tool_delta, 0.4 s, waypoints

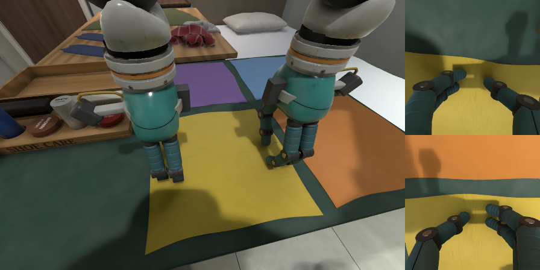R 126 224 178, 0 100 0, 21 0 -98, 23, tips 0 -13 146, 12 28 147, -12 27 147. L -58 224 147, -1 100 -1, -22 1 98, 31, tips 0 25 145, 12 -17 147, -12 -27 147. Base. Head -12 48. Camera 1042, 0 74 67, 100 0 0

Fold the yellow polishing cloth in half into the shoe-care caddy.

R500498502501500500482t500507500i500499500m500498500 L500502503500500500469t500477492i500519492m500518495 B500500500
